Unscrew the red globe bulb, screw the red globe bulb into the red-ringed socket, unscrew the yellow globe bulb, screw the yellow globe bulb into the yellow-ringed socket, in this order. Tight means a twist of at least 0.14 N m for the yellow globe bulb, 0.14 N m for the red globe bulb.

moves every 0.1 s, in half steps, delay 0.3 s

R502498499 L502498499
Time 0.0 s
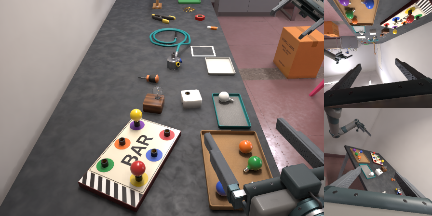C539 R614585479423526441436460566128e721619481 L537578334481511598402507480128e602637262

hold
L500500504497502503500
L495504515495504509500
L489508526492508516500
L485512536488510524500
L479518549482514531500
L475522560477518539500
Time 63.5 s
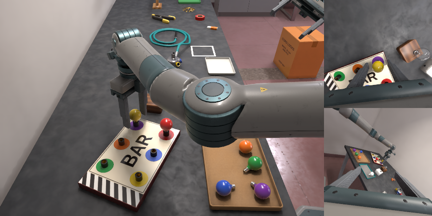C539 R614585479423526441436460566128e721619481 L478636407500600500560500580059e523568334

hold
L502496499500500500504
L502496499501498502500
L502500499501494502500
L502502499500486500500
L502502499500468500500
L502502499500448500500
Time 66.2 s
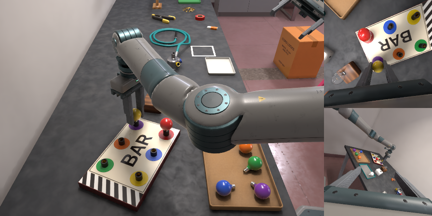C539 R614585479423526441436460566128e721619481 L478636407500600500447500415038e524572335

L502496499500352500500
L502496499500352500500
L502496499500352500500
L502496499500354500500
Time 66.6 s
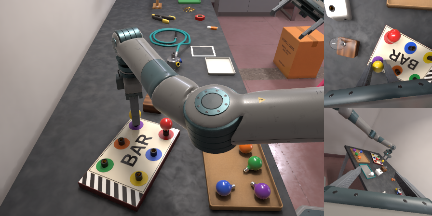C539 R614585479423526441436460566128e721619481 L478636407500600500528500404038e524573335

L501496497500372500500
L503496497500396500500
L503496497500432500500
hold
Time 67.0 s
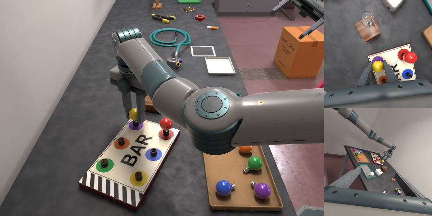C539 R614585479423526441436460566128e721619481 L478636407500600500590500455038e525575336

hold
hold
hold
hold
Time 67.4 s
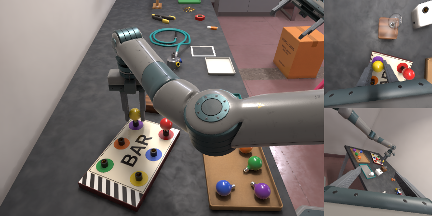C539 R614585479423526441436460566128e721619481 L477636407500600500600500500038e525576336

L502496499500500500514
hold
hold
hold
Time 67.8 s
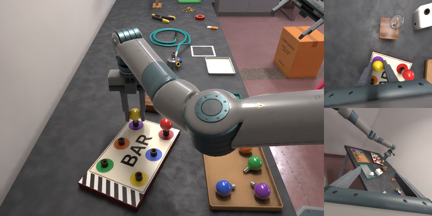C539 R614585479423526441436460566128e721619481 L478636407500600500600500502039e525576336

L504498499498514501500
L504498499498536501500
L504496499500570500500
L502496499500602500500
L502496499500626500500
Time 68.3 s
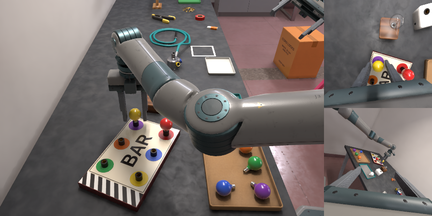C539 R614585479423526441436460566128e721619481 L477635407500600500600500500052e525575336

L502498499500638500500
L502498499500642500500
L502496499500644500500
L502496499500644500500
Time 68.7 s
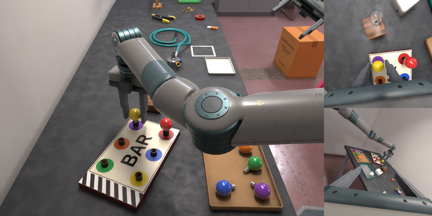C539 R614585479423526441436460566128e721619481 L478635407500600500589500454052e525574336

L504498499500644500500
L504498499502644499500
L502498499502646499500
L502496499500646500500
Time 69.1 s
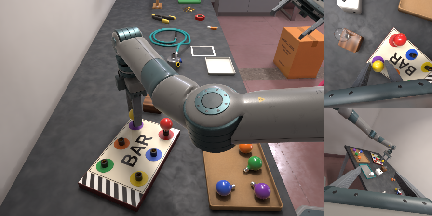C539 R614585479423526441436460566128e721619481 L477635407500600499528499404052e524573336

L502496499500646500500
L504496500500644500500
L504498499500644500500
L502498499500644500500
